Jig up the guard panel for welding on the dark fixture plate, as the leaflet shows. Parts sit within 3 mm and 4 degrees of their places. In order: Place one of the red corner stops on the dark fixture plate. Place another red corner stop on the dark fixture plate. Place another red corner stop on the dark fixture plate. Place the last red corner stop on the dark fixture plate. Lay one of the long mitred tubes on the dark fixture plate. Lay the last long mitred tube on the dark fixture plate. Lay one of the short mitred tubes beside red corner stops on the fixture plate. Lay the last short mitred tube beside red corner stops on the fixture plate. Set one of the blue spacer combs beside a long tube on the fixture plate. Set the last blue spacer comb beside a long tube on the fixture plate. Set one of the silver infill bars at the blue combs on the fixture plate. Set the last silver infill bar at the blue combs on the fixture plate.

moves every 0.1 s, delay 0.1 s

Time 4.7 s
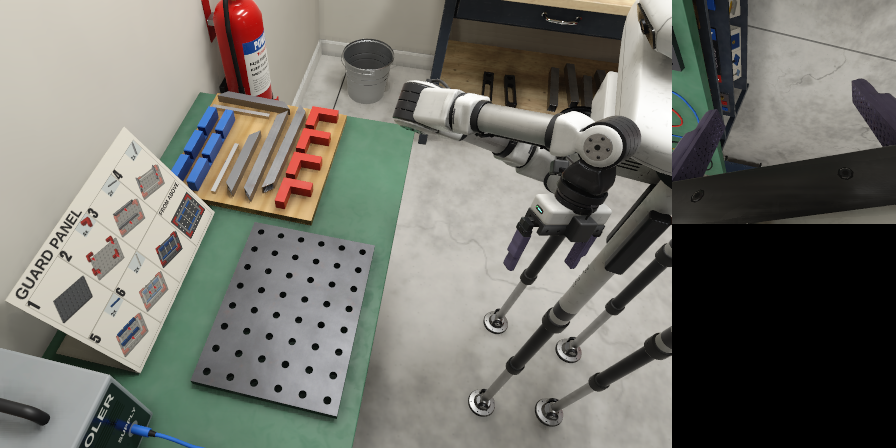C554 R585676354484594470596521516110e540660433

hold
B503498501
B511494502
B522488504
B533481505
B542476507
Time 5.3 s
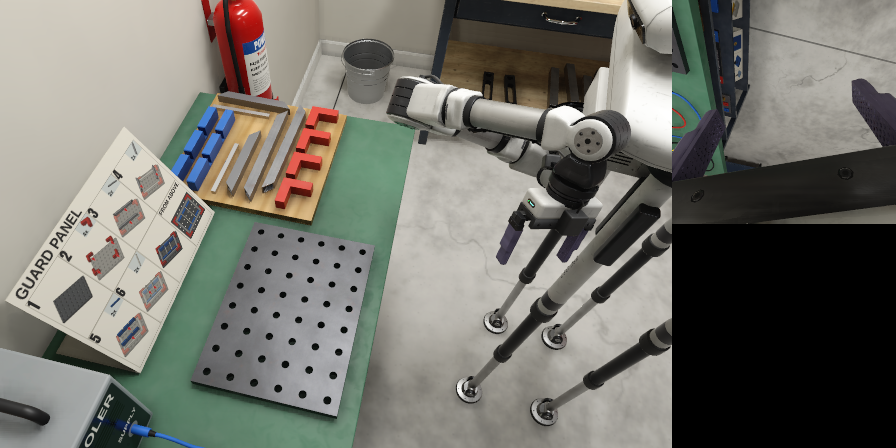C554 R582676358484594470596522517110e537660436

B549472508
B554470509
B557468510
B557468510
B554469509
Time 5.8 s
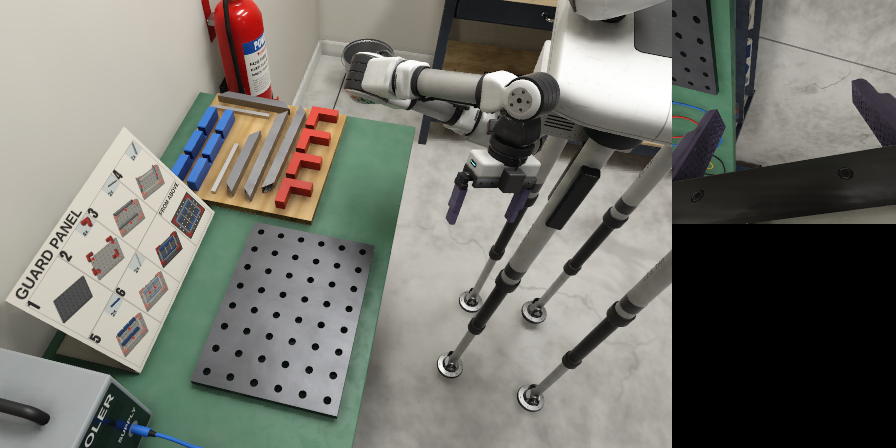C554 R562676380485594469596521520110e517660455

B550472509
B544476508
B536480506
B525486504
B514492503
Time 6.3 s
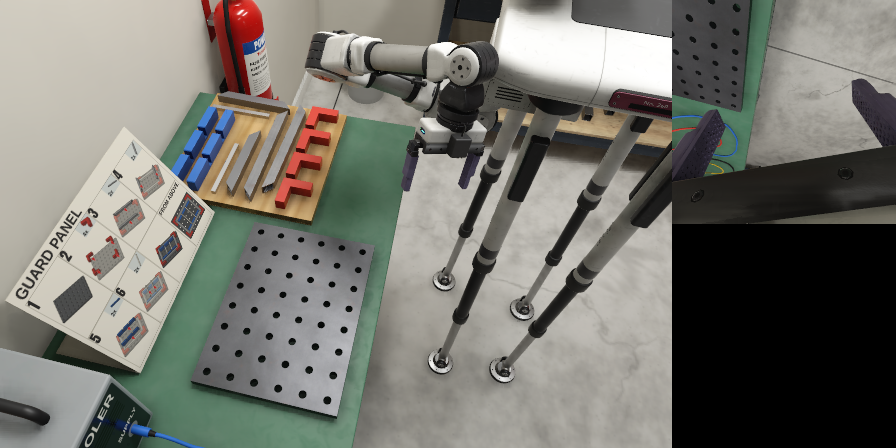C554 R545676398486594469595521522110e496660473

hold
hold
hold
hold
hold
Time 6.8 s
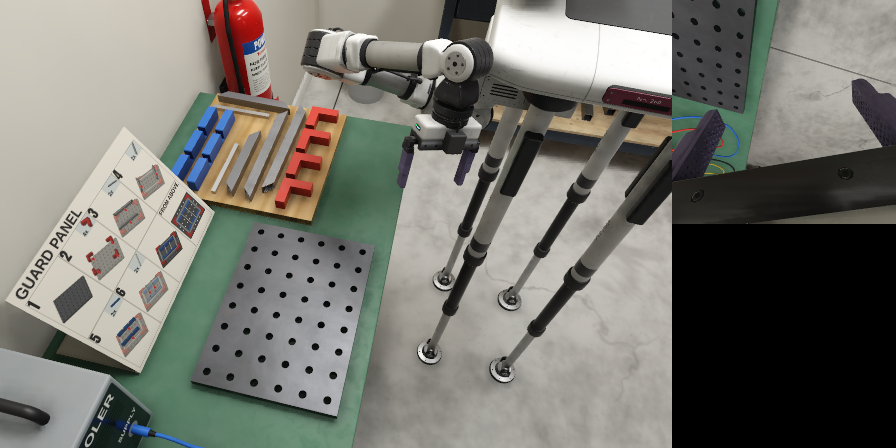C554 R545676399486594469595521523110e494660475

R495503507500501500460
R491506516501502500460
R485510526502507500460e500506530
R482512531503513500500e507495546
R483511530505517499500e510491542
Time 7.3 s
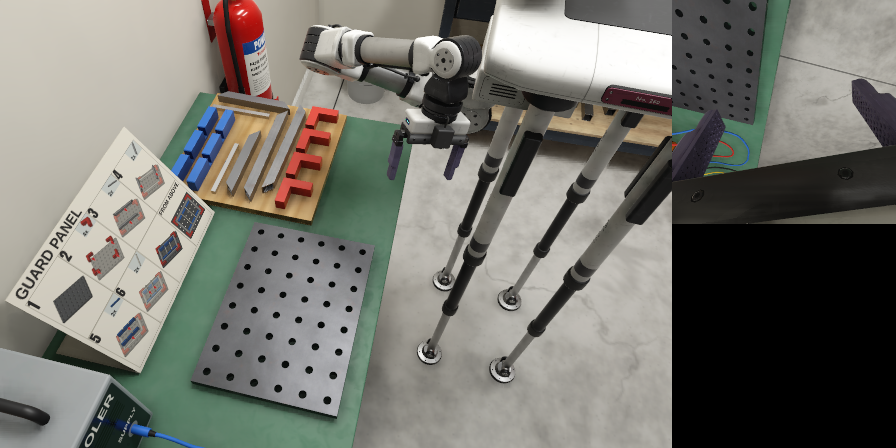C554 R539680407484595472596521516106e493662482

R486509526506518499460e509492529
R488508521506518499460
R490507518505519498460
R491506517505519498500
R492506516505518498500
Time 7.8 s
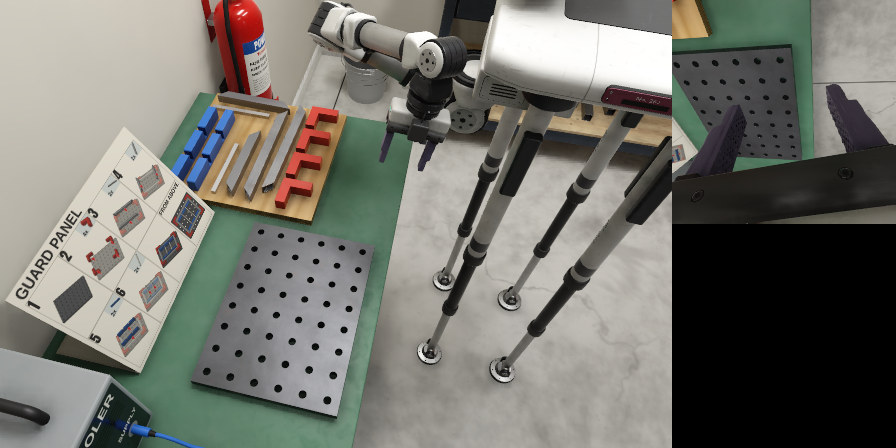C554 R533684419480597487597518484068e498658498

R492506514505518498500
R492506514505519497500
R492505514504519497500
R492505514504518497500
R492506514504518496500
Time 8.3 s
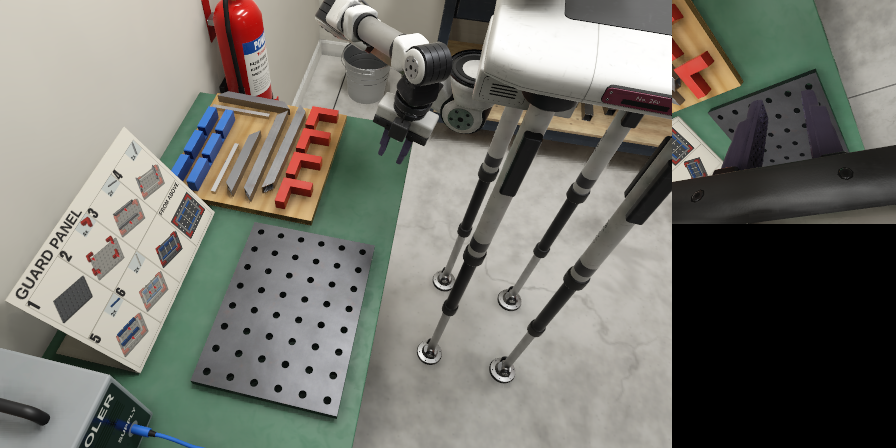C554 R528687427483598502587516453030e502655505

R492506514504518496500
R492505514503518496500e510495515
R492505514503518496500
R492505514503519495500
R491506514503519495500
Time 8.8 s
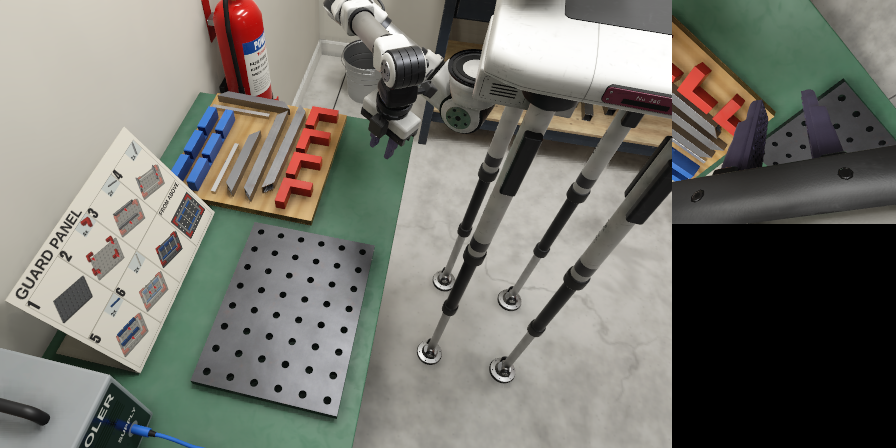C554 R524690435493599513568514428030e506653513

R491506513502518495500
R492506513501518495500
R492506513501518495500
R491506514501519495500
R491505513501519495500e512501517
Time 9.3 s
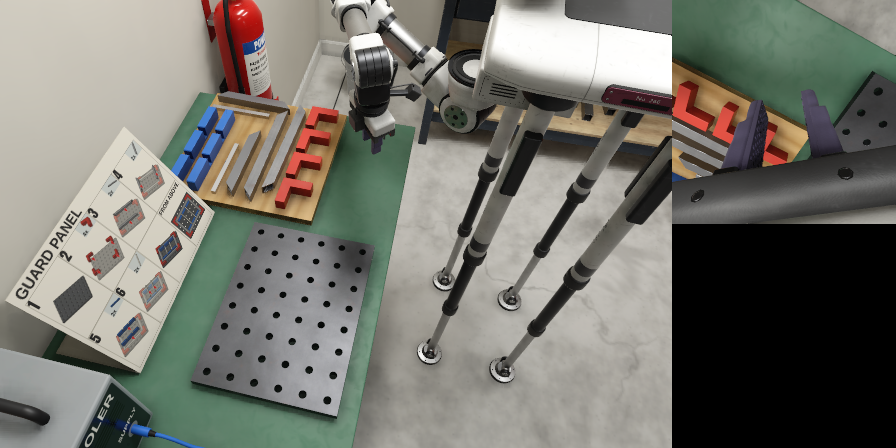C554 R519694442508599515540511409030e510654521

R491505513501518495500
R491505513500518495500
R491506513500518495500
R491506513500518495500
R491506513499519495500
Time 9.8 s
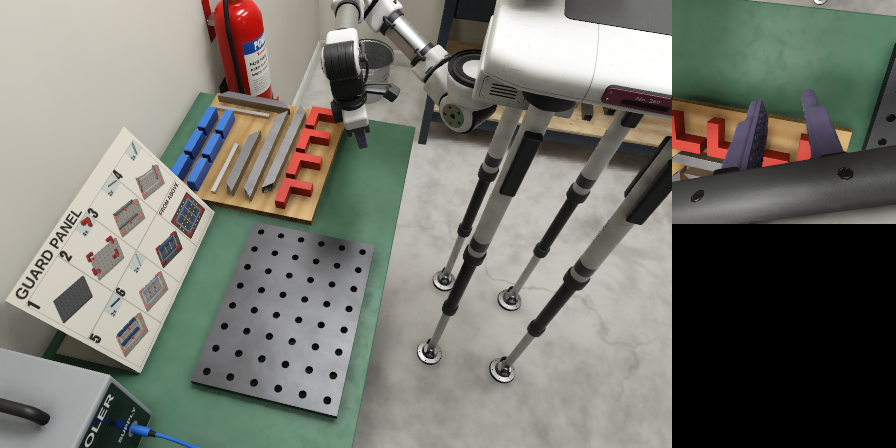C554 R514697449522597511508509401030e516657530

R491506513498519496500e515505518
R490506513498518496500e516504518
R490505513498518495500
R490505513498518495500
R491506514498518496500
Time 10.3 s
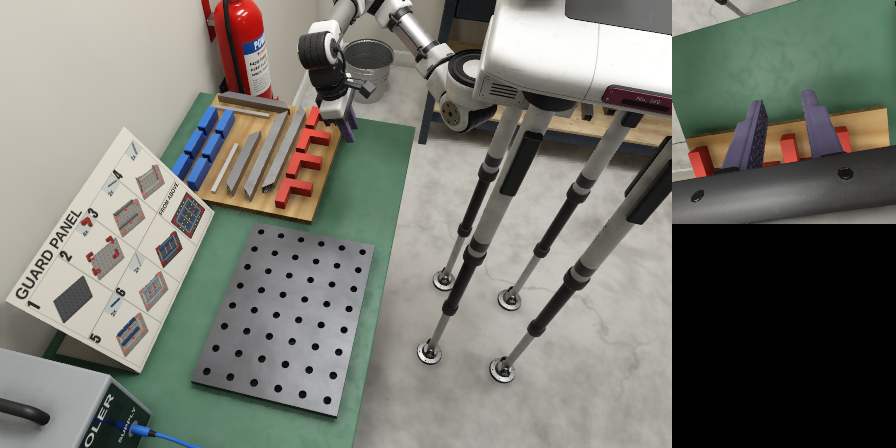C554 R509699456532595498474507404030e524660539

R491506513498519496500
R490505513497519496500
R490506513497518496500e519505515
R490506514496518496500
R490505514496519497500
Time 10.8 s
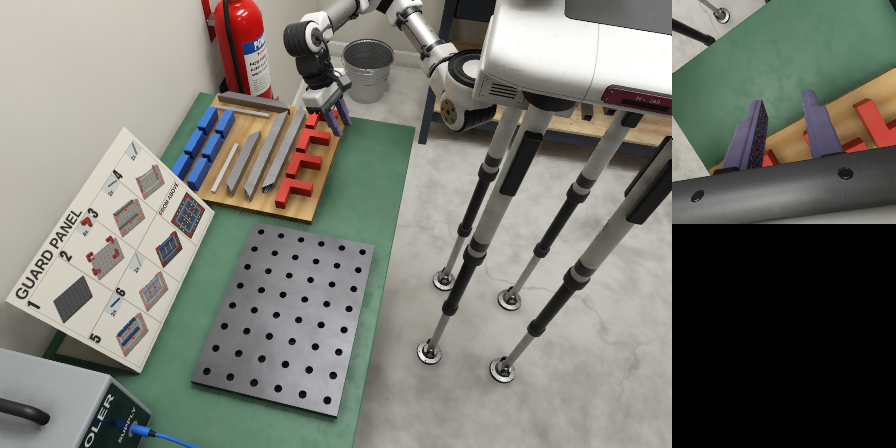C554 R504703463536591481443505418030e532664547

R490505513496519497500
R490506513496518497500
R489506514496518498500e517516513
R489506514496519498500
R490506514496519498500
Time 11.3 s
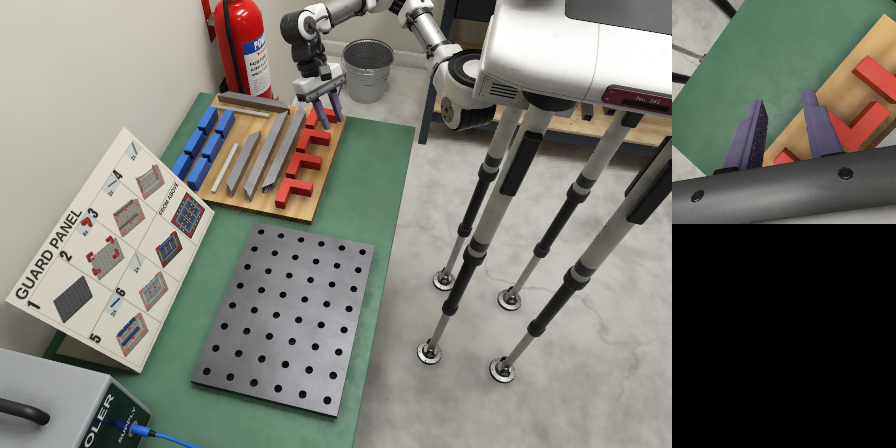C554 R498705470531587462419503442030e543670554

R490506513496518498500
R490505513495518499500
R489506514495519499500
R490506515495519500500
R489507514495518500500
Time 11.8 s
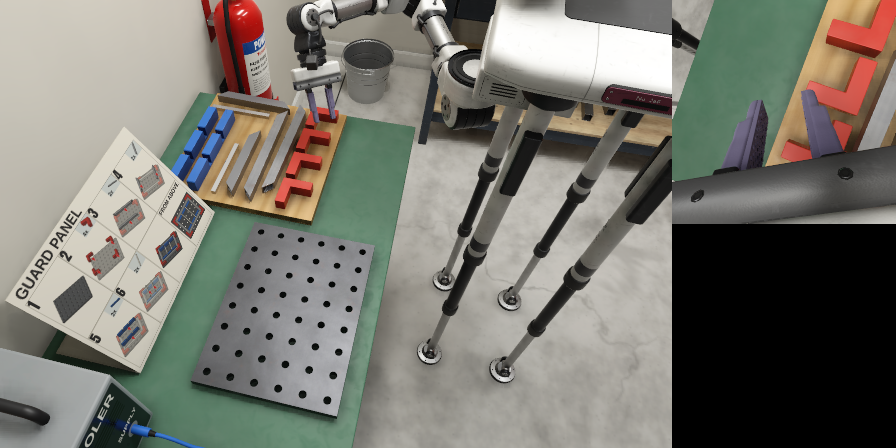C554 R492709478517582446404502473030e554676560

R488508514495518500500
R487510515495519500500e524507505
R486514517496519501500
R484519516496518501500
R482528511496516501500
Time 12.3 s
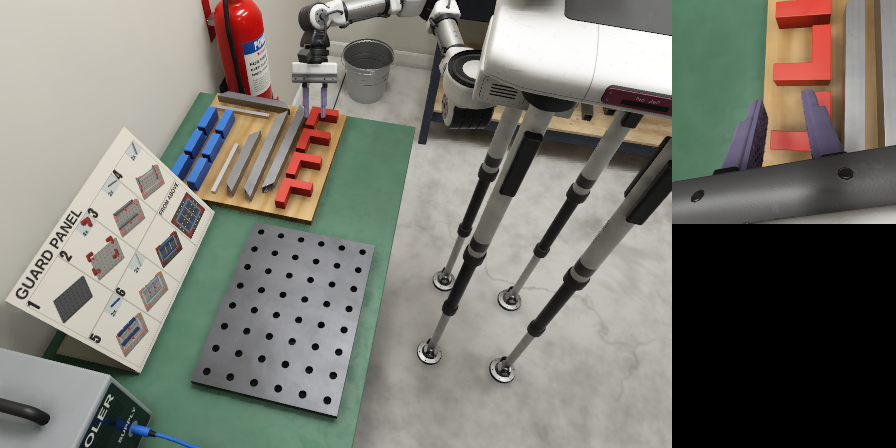C554 R485714486496577437400500507030e567681563

R481535505497514501500
R487531498498508501500
R493522493
R497512494500501500500
hold
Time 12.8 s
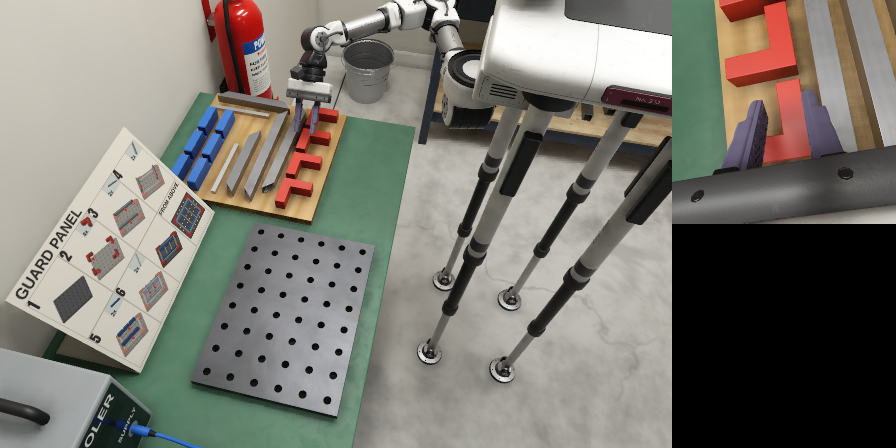C554 R478729486485574434403500523030e569689564

hold
hold
R498506498501500501500
R497512496
R497515495501501501500
R498515495
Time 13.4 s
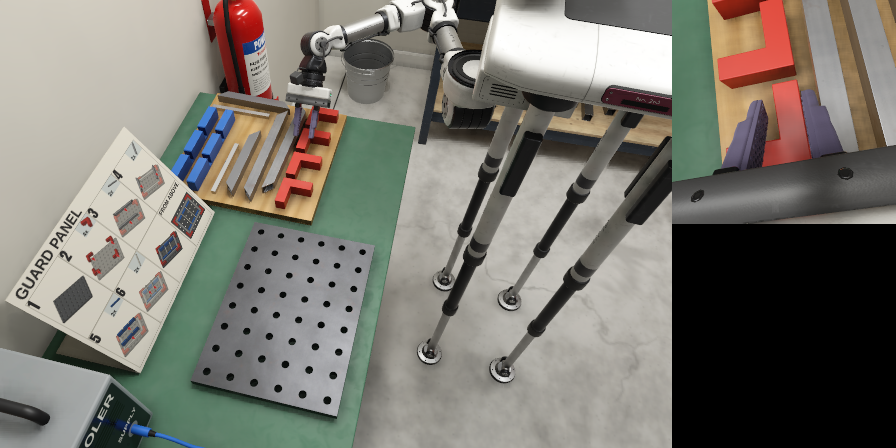C554 R477732486484574435403499523030e568690564

R499515494500500500500
R499513495
R499508497
hold
hold
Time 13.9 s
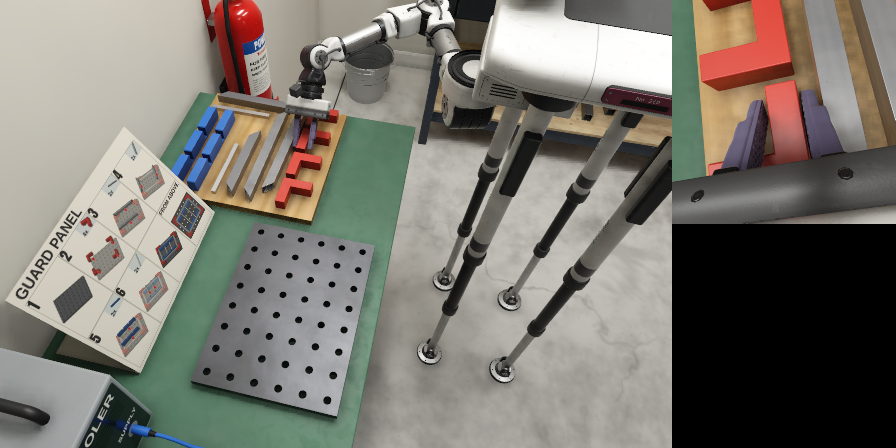C554 R477738483483575435403499524030e566692564

R500500500500500500469
hold
hold
hold
hold
hold
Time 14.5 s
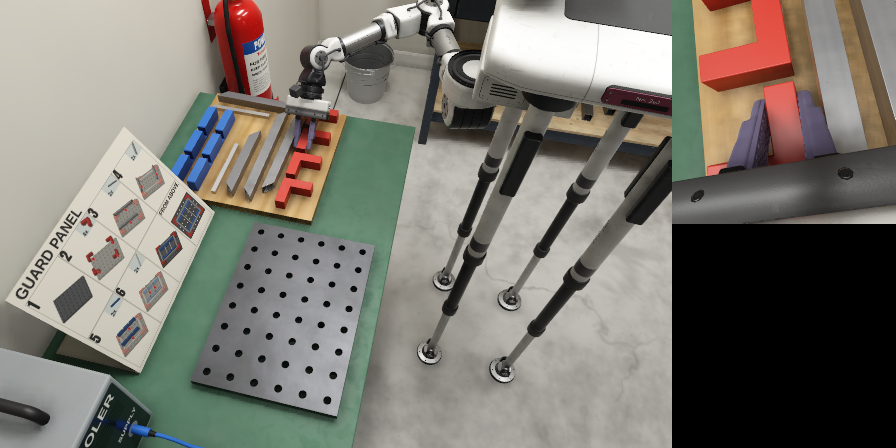C554 R477739483483575436403499524025e566692564

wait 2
R500494501
R500488501e501491500
R500481500
R501474499
R502465494
R503460486500502500500
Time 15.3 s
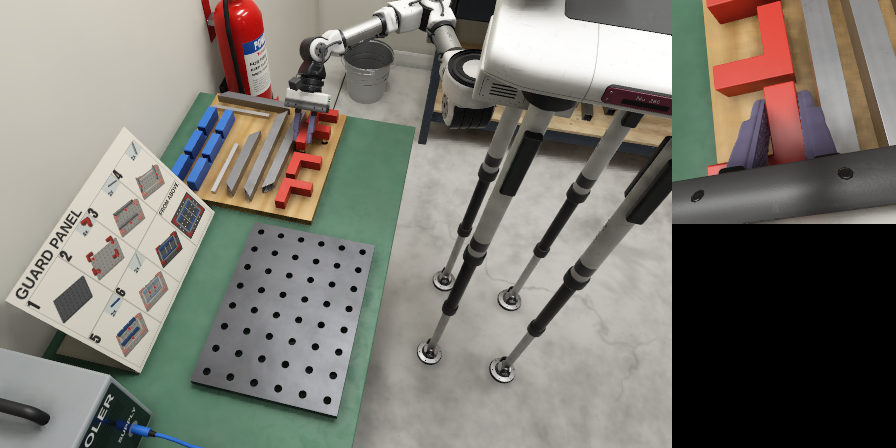C554 R477731483483575436403499524025e566688564

R506469473500507500500
R507483463500513500500
R505493464500517500500
R502497471500518500500
R498499476500519500500e496455485
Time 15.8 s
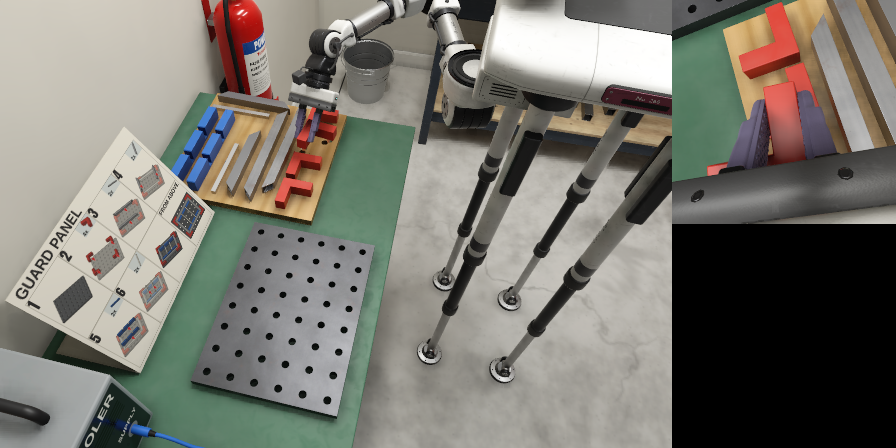C554 R479718469473575440408499540025e566672561

R493499477500519500500e489457482
R489499476500519500500e481460479
R486500475500519500500e473465476
R484500472500519500500e464473475
R484499468500519501500e455490478
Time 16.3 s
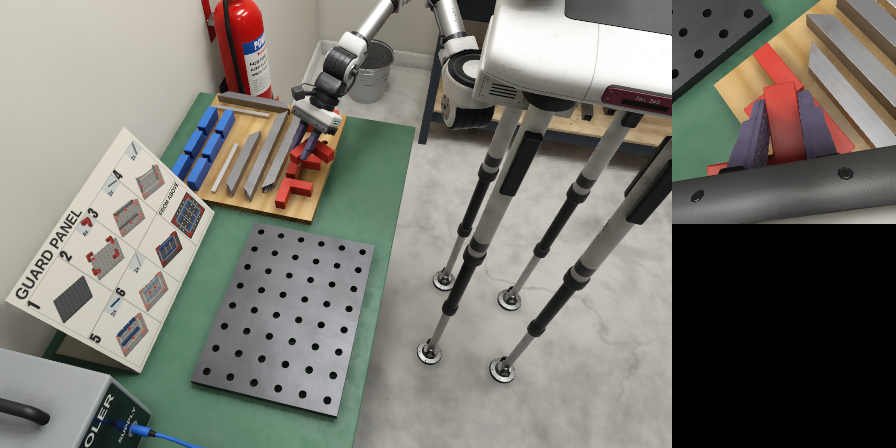C554 R475719455454575452427499569025e557651551

R488498463499519501500e445510482
R493498459499519501500e435525480
R501499457500519501500e429530471
R509499456500519500500e429531460
R518499459500519500500e433530450
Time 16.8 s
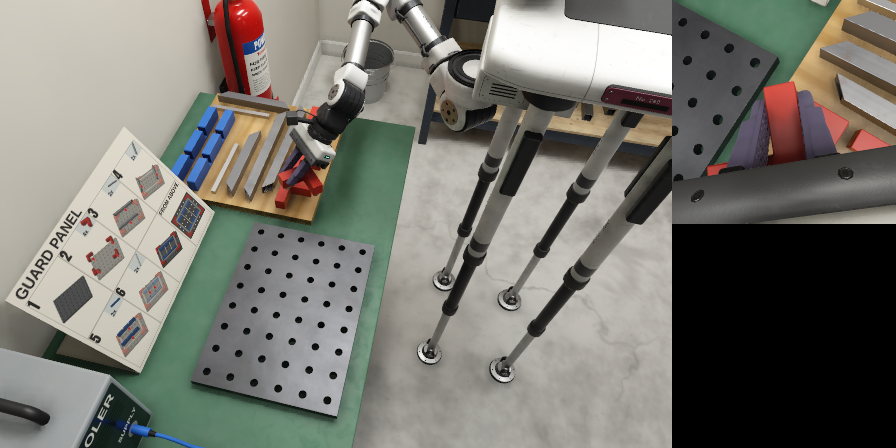C554 R471719435440574470454499589025e527656539

R525500463500519500500e440526440
R532500469500519500500e454509435
R535500475500519500500
R536499482500519500500
R535500486500519500500
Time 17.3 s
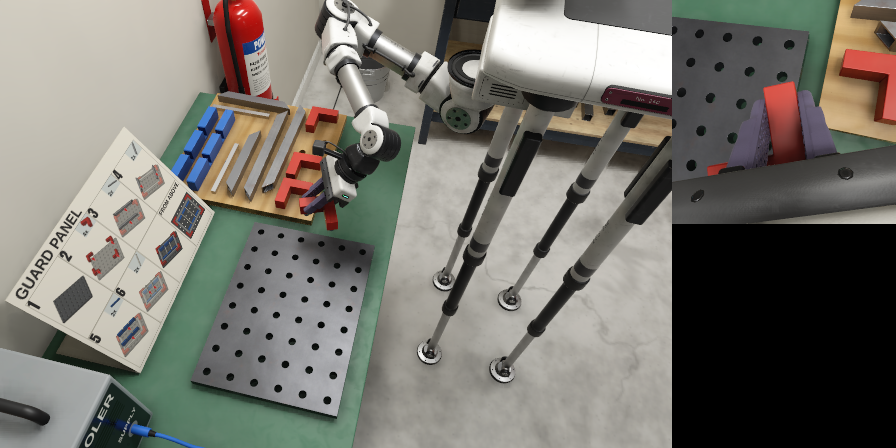C554 R485718417433574492487500599025e499663509

R533503485500519500500e491485437
R530507482500518499500e496487437
R524519482500514499500
R517531485500509500500
R509531491500504500500
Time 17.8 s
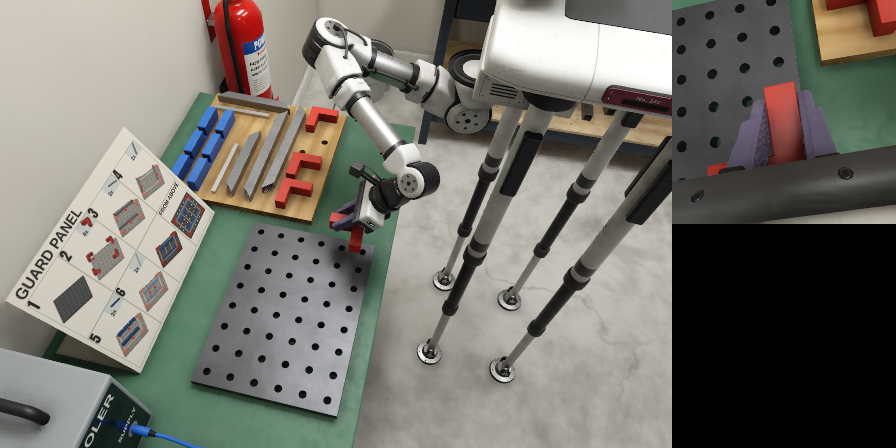C554 R501722408434574513520500598025e494658476

R504523496
R501512499
hold
hold
hold
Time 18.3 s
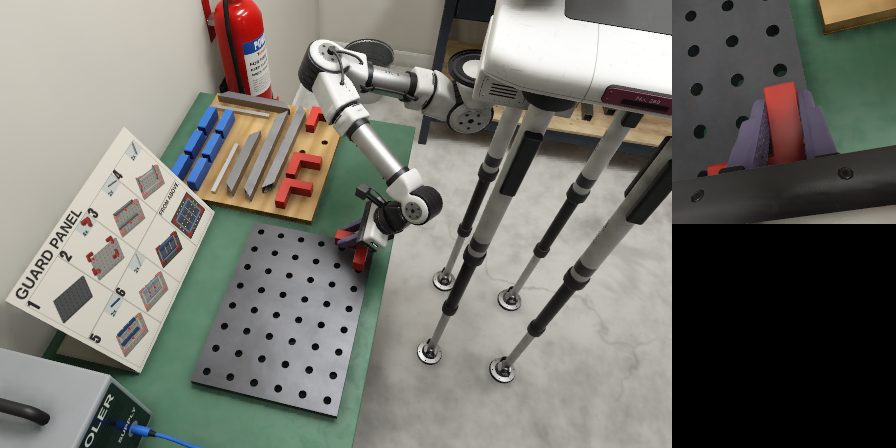C554 R503733406435574516523500597025e493663468

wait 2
R500501500
R499503500
R499504500
R500504499499499500500
R500504499
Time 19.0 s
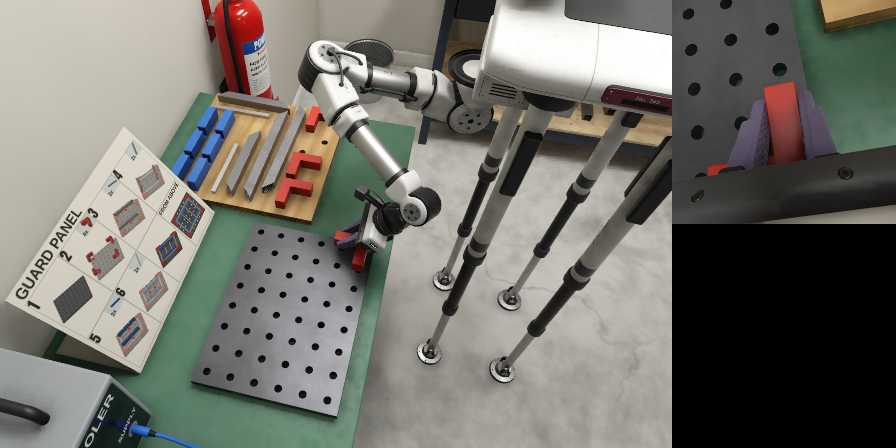C554 R503734406435574516523500597025e492663468

R500505500
R501506500
R500507501
R501505501
R501505501
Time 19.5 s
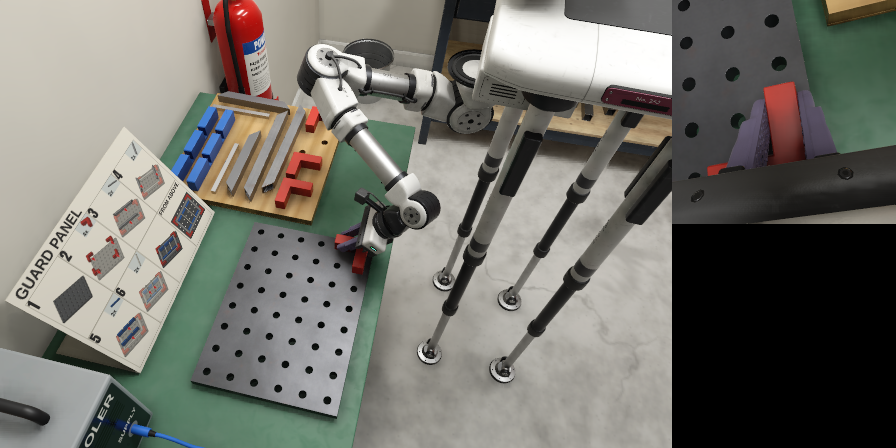C554 R503737406434574514522501597025e492665467

R501505501
R501504501501500500500
R501502501
hold
hold
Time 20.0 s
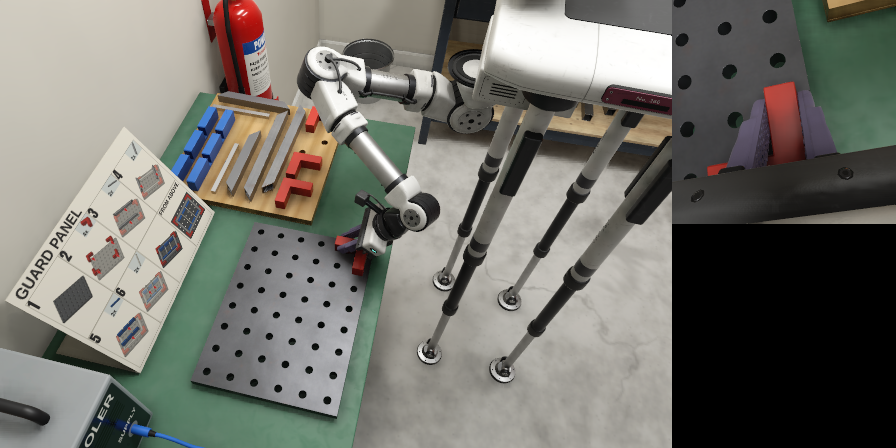C554 R503739406434574515523501597025e492666467

R500499500500500500500
hold
hold
hold
R500500500500500500515
R500500500500500500512
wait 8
R502493500
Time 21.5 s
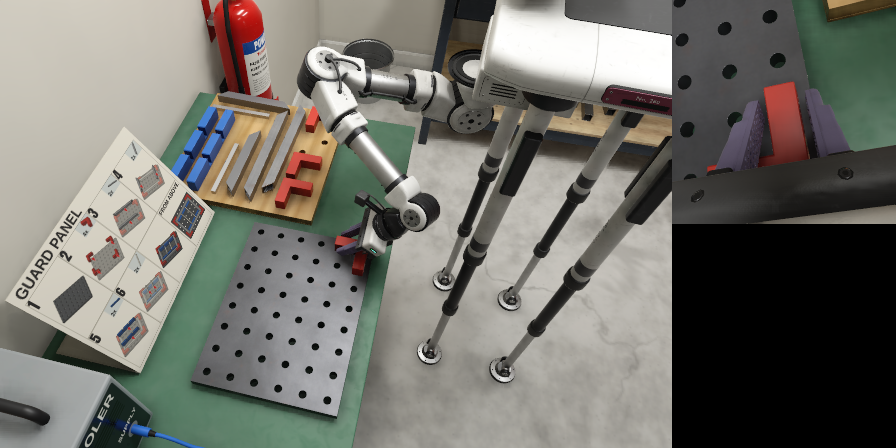C554 R503739406434574515523501597037e492666467

R504483500500500500492
R506469502
R505460506500501500500
R500464522500506500500
R494475539501511501500
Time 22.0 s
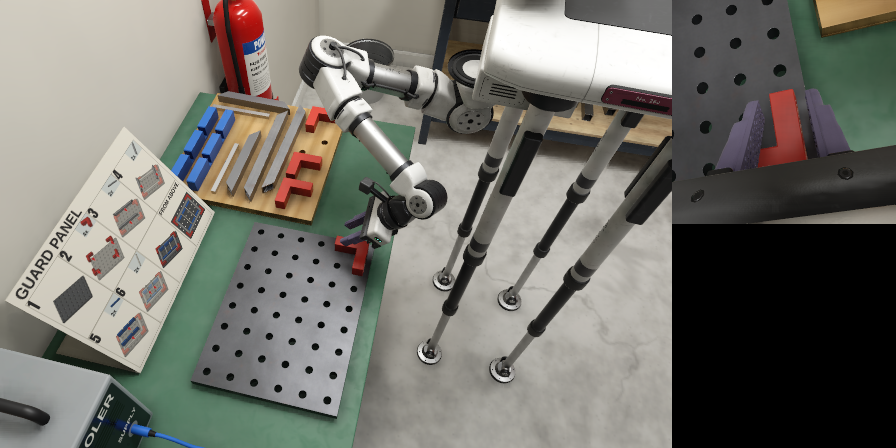C554 R505727407434574515523501597035e494660470

R490488544501515501500
R490496542501518500500
R491499539500520500500
R491500538500520501500
R491500537501519501500
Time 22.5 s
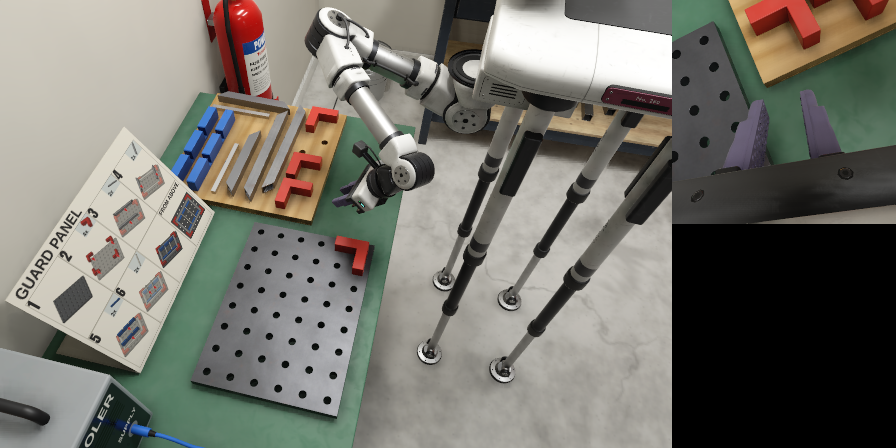C554 R501720428441574533549501587029e496656487

R491500537501519500500e506502525
R491499536501519500500e506502527
R492500536501519501500e512491526
R492500536501519501500e518481524
R492499536500519500500e518486525
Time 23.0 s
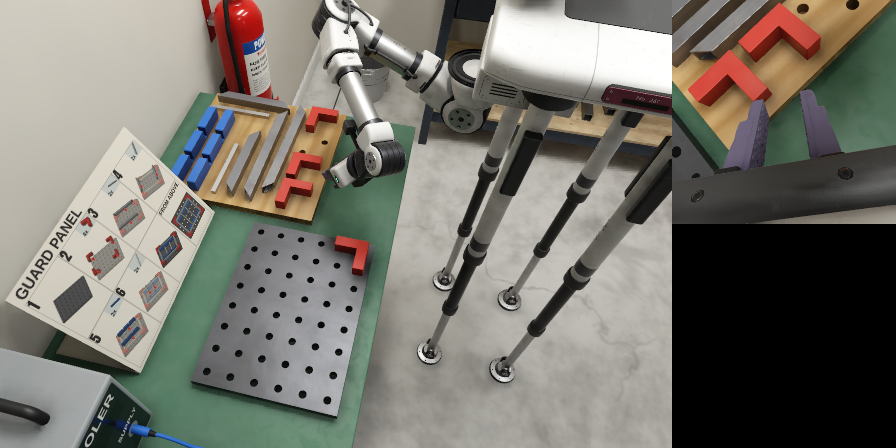C554 R496720448455573552576500565029e501654502

R492499536500519500500e515495526
R492500536501519500500e513500525
R492500536501519500500e513501524
R492499536501519500500e513501524
R492500536501519500500
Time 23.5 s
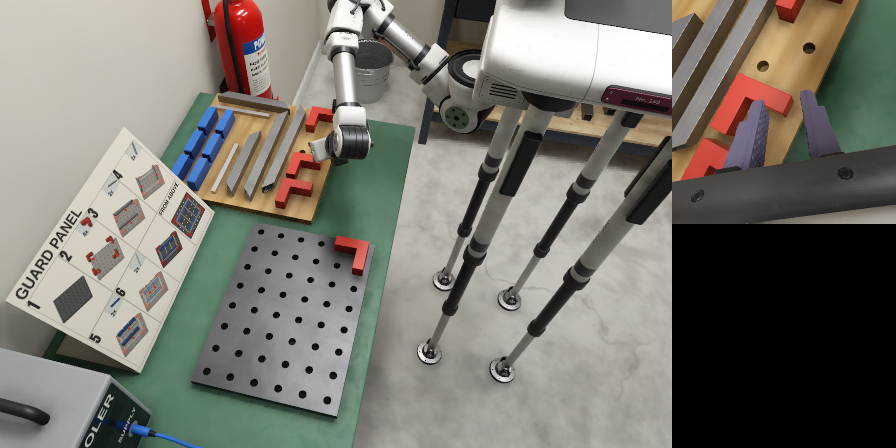C554 R492720467476572565594500534029e509651515

R492500536501518500500
R492500535501518501500
R492499536501519501500
R491500539500519500500
R491502542500518500500
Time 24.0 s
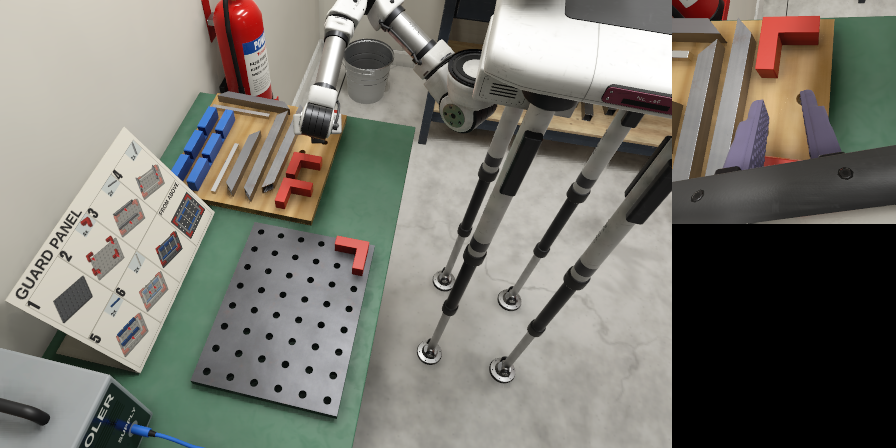C554 R488720486500571570600501500029e517651527

R491509542501514500500
R493516539501509500500e511512518
R496519527500504500500
R499518515
R500510505
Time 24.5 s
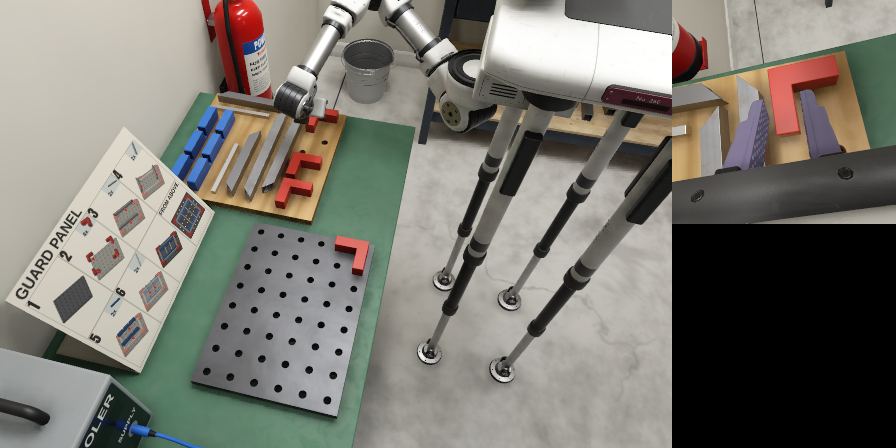C554 R484726507516571568597500477029e524656537

R500504501
R500501499500500500500
R500500500
R500500500
R499504502
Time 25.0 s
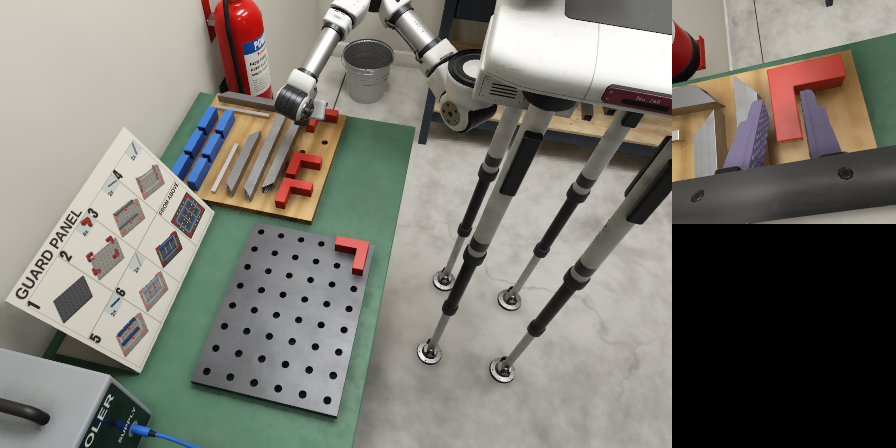C554 R483728508516571568597500477029e524657537

R499509503500501501500
R499513504
R500514504
R501513504
R501513505
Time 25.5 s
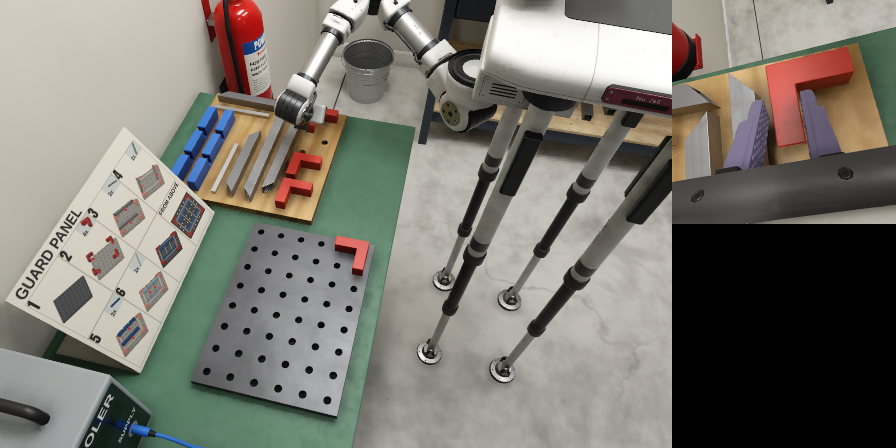C554 R483734510516571568597501476029e523659538

R501513505
R501511504
R500506502
R500502500
hold
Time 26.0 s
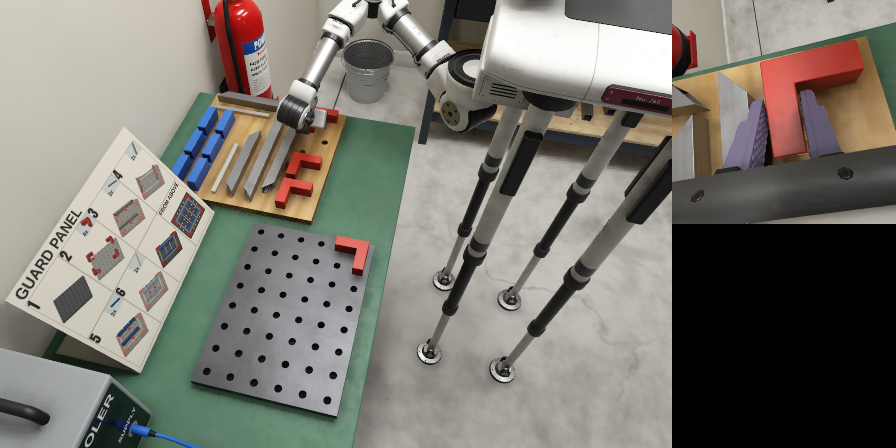C554 R484739512516571568597501476029e523662539

R500500500500500500471
hold
hold
hold
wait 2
R500494500
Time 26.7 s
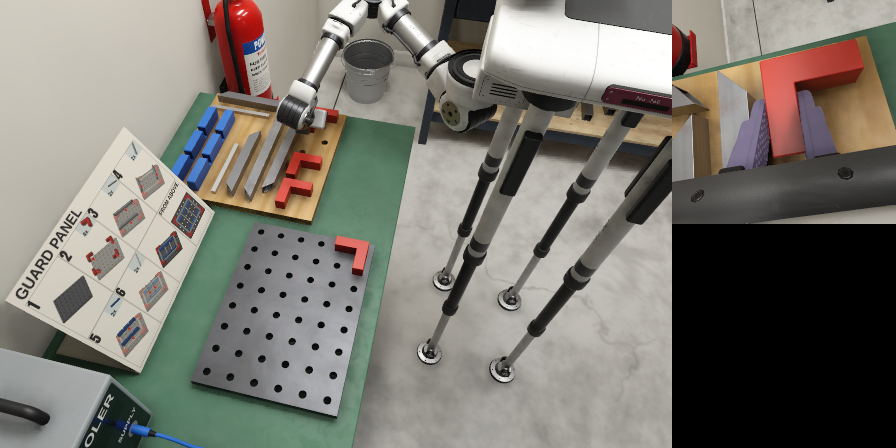C554 R484739512516571568597501476025e523662539

R500487500
R500478500
R500471498
R500463490
R500460479501498500500
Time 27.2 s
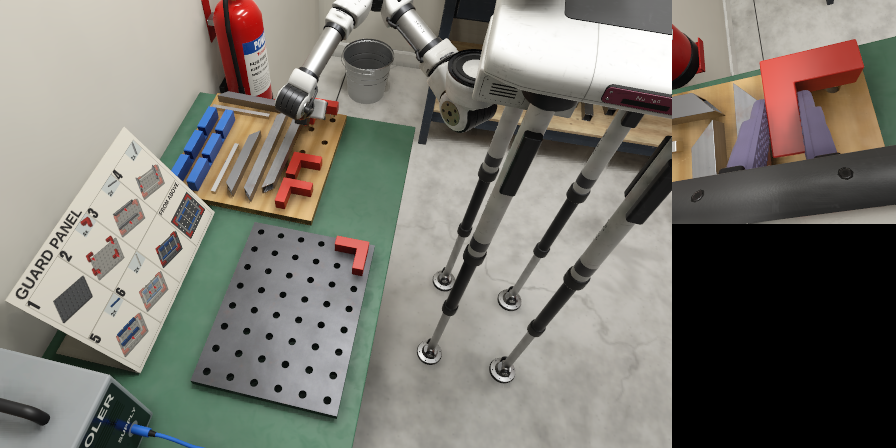C554 R484729511516572568597501476025e525658539

R499470463501495499500e487488481
R499486450501491499500e475496474
R499496445501486500500e471500470
R500499446500483500500
R500499451500482500500
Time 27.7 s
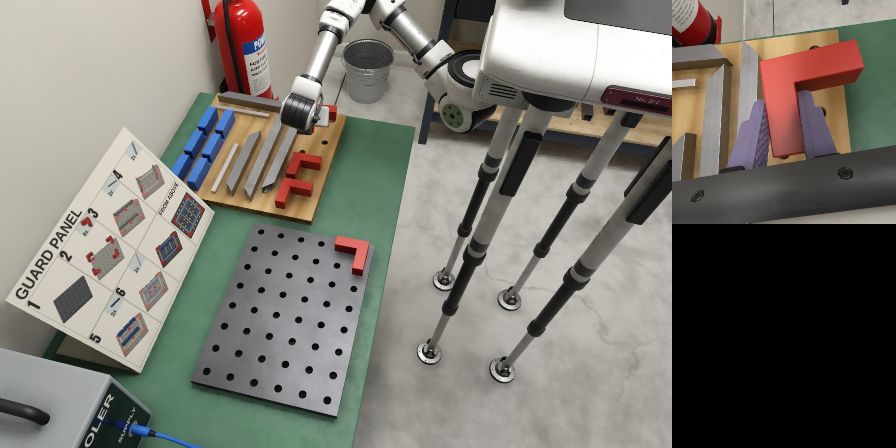C554 R483719488504571571600501493025e517652528

R500500456500481500500
R500500460500481500500
R501499462500480500500
R501499463500480500500
R501500463500481500500
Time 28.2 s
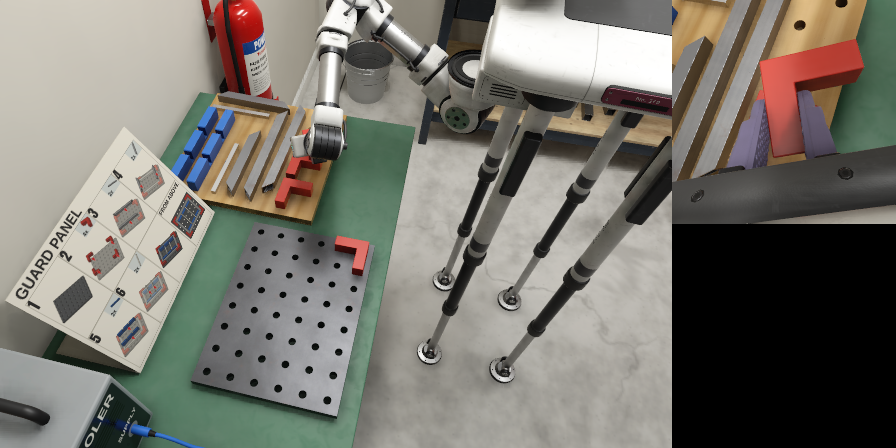C554 R484719465479571567596501528025e507651513

R502500463500481500500
R502499463501481500500e488502476
R503499463501480500500
R503500463500480500500
R503499464500481500500
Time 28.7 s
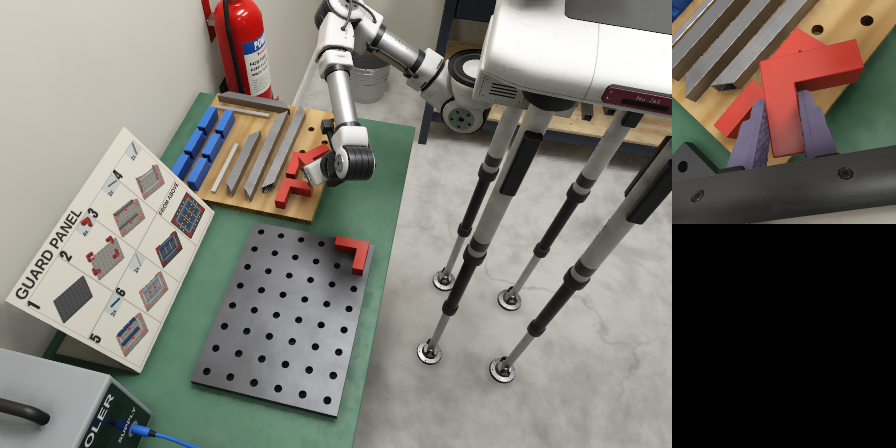C554 R485719445456570556579501561025e501652500

R503499465500481500500
R503499465500481500500
R503500464500481500500
R504499465500480500500
R504500465500480500500
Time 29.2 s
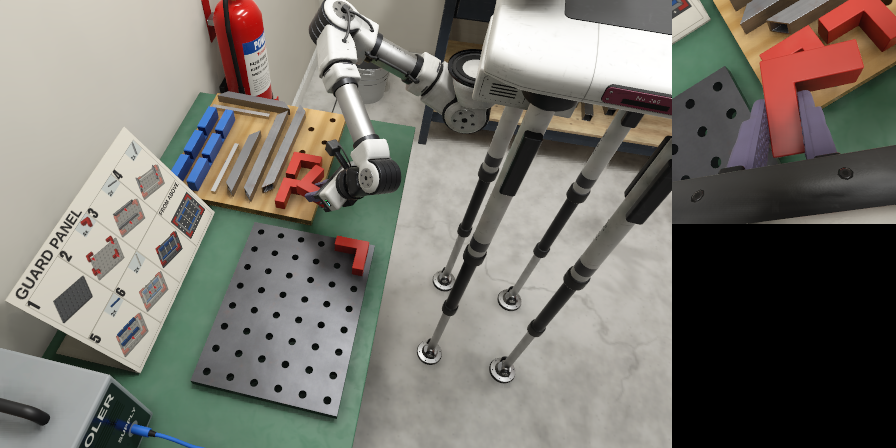C554 R486719426439570537553501585025e499652489

R504499465500481500500
R504499466500481500500
R505499466500480500500
R505500466500480500500e493513490
R505500467500481500500e489522492
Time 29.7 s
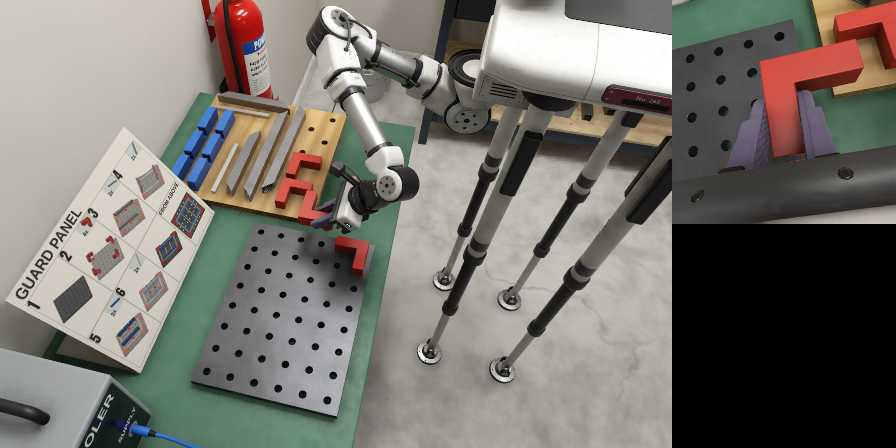C554 R489719407430570513519500598025e497652481

R504500468500481500500e492517494
R504499468500481501500
R505499468500480501500
R505499468500480500500e493517497
R504499468500481500500e491523497
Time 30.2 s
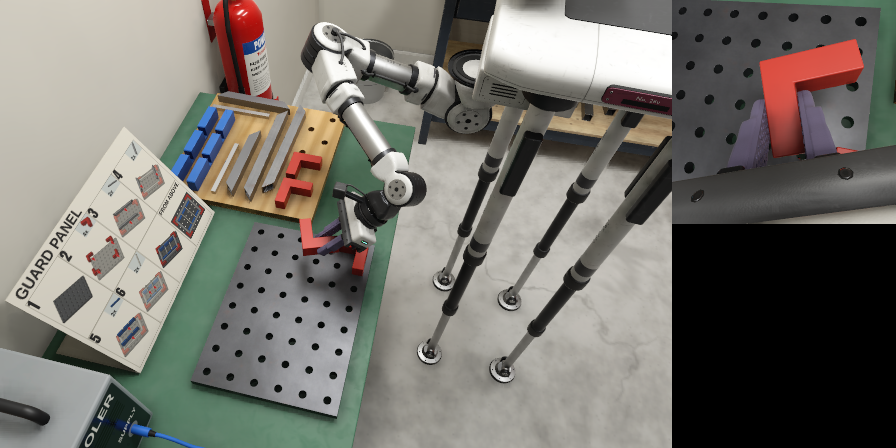C554 R491719390430570488482500598025e494659477

R504500469500481500500
R504500469500480500500
R504499469500480500500
R504499470500481500500
R504499470500481500500
